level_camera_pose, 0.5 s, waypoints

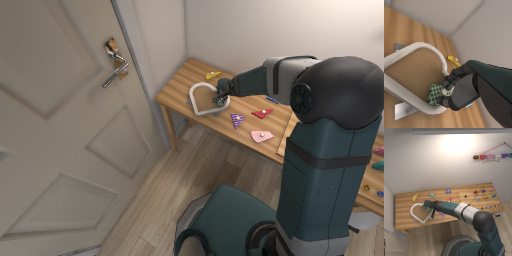R 139 651 502, 7 100 2, -19 0 98, 25, tips 15 26 124, 24 64 125, 6 66 125. Camera 689, 0 89 46, 100 0 0
R535663375507600502481500598025t500500500i500500500m500500500

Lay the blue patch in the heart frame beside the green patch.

R535657376506600502480499598027i500505500m500501500
